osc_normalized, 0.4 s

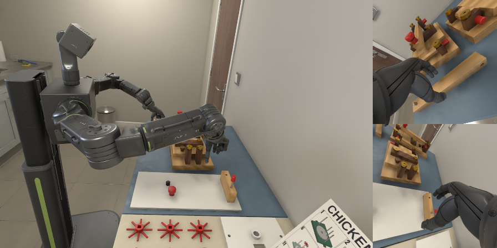R 542 -419 1071, 0 0 -100, 76 65 0, 66, tips 13 0 104, 20 78 105, 5 78 105, -8 33 56, -17 32 50. L 480 232 908, -1 0 -100, -100 8 1, 48, tips 13 -9 104, 20 -70 105, 5 -70 105, -8 -34 56, -18 -33 50. Base. Camera 218 -985 1469, 32 85 -41, 95 -31 10

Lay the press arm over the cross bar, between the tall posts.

[-0.004, -0.001, 0.001, 0.000, 0.000, 0.000, -0.64, 0.000, 0.000, 0.000, 0.000, 0.000, 0.000, 0.000, 0.000, 0.000, 0.000, 0.000, 0.000, 0.000, 0.000, 0.000, 0.002, -0.003, -0.026, 0.000, 0.000, 0.000, -0.14, 0.000, -0.015, 0.000, -0.001, 0.016, 0.004, 0.000, 0.018, 0.005, 0.000, 0.000, 0.000, 0.000, 0.000, 0.000, 0.000, 0.000, 0.000]
